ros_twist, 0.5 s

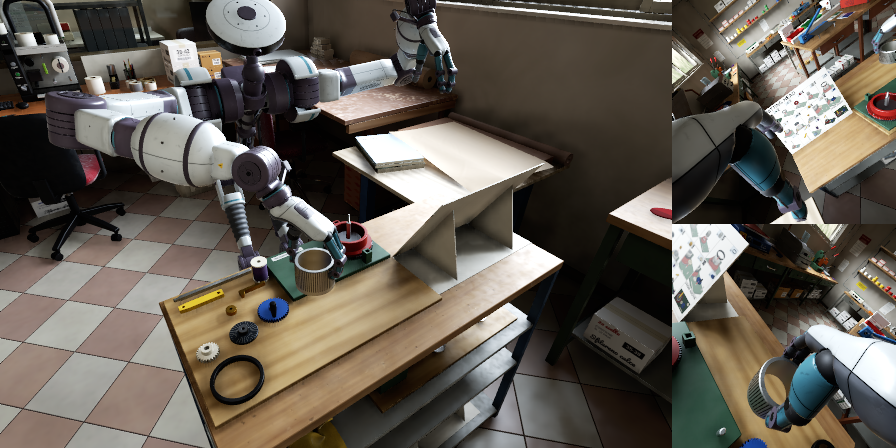R 846 -130 176, 1 0 -100, 83 56 1, 86, tips 21 3 153, 34 109 155, 9 108 155. L 478 483 423, 0 0 -100, -100 0 0, 119, tips 21 14 152, 30 -130 154, 6 -130 154. Base. Camera 1467 -424 746, -72 41 -56, 49 87 0

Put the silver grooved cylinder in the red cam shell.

right_twist: {linear: {x: -0.161, y: 0.179, z: 0.050}, angular: {x: 0.00, y: 0.00, z: 0.00}}
right_gripper: {position: 0.071}
right_thumb: {thumb_x: 0.000, thumb_y: 0.000, thumb_z: 0.000}
right_index: {index_x: 0.000, index_y: 0.000, index_z: 0.000}
right_middle: {middle_x: 0.000, middle_y: 0.000, middle_z: 0.000}
left_twist: {linear: {x: 0.000, y: 0.000, z: 0.000}, angular: {x: 0.00, y: 0.00, z: 0.00}}
left_gripper: {position: 0.119}
left_thumb: {thumb_x: 0.000, thumb_y: 0.000, thumb_z: 0.000}
left_index: {index_x: 0.000, index_y: 0.000, index_z: 0.000}
left_middle: {middle_x: 0.000, middle_y: 0.000, middle_z: 0.000}
cmd_vel: {linear: {x: 0.000, y: 0.000}, angular: {z: 0.000}}
